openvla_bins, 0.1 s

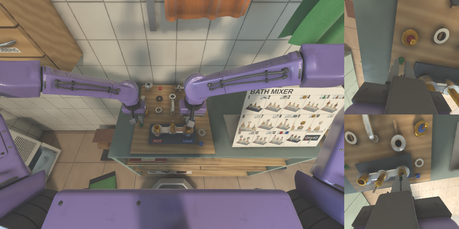R 76 30 569, 0 54 84, 100 0 0, 7. L -167 26 655, 0 54 84, 100 0 0, 18. Base. Head 0 57. Camera 629, 0 -54 -84

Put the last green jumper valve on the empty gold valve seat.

129 132 132 128 128 128 0 128 132 134 128 128 128 48 128 128 128 128 128
